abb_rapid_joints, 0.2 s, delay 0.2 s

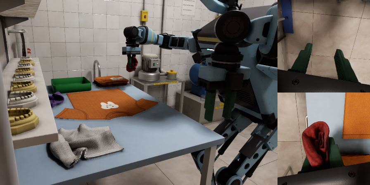R joints 107 80 -64 104 96 -99 93, 446 -465 913, -1 11 -99, 94 35 3, 17. L joints 149 69 -111 105 -79 92 -55, 480 399 934, 0 0 -100, -100 0 0, 44. Torso joints 335. Base. Camera 828 797 1129, -31 -91 -28, -95 32 3
T_ROB_R: MoveAbsJ [106.7,80.5,-63.8,103.5,96.3,-99.4,93.0], vmax, fine, tool0;
T_ROB_R: g_MoveTo 17.1;
T_ROB_L: MoveAbsJ [149.1,68.8,-110.6,105.5,-79.4,92.0,-54.9], vmax, fine, tool0;
T_ROB_L: g_MoveTo 44.0;
Set_torso [335.4];
Set_base [0.0,0.0,0.0];

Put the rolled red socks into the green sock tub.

T_ROB_R: MoveAbsJ [108.8,72.7,-65.6,102.1,87.9,-97.3,82.5], vmax, fine, tool0;
T_ROB_R: g_MoveTo 15.2;
T_ROB_L: MoveAbsJ [149.2,68.9,-110.6,105.5,-79.4,92.1,-54.9], vmax, fine, tool0;
